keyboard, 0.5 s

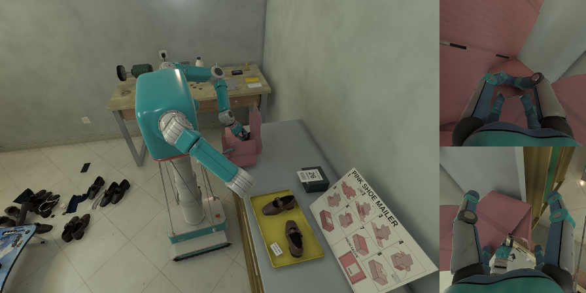R -10 918 882, 56 67 48, -71 10 69, 126, tips 0 -73 123, 72 0 123, 0 73 123, -74 0 122. L 99 956 1134, 52 85 6, 19 -18 96, 0, tips 0 5 117, 8 0 120, 0 -9 121, -9 0 120. Base. Camera 1842, -4 67 74, 100 6 0

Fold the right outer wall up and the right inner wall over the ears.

R> d20 f6 w15 q1 l2 thumb 0 4 1 index -6 0 2 middle 0 -5 2 ring 8 0 3 L> a3 f6 s1 i1 l5 x1
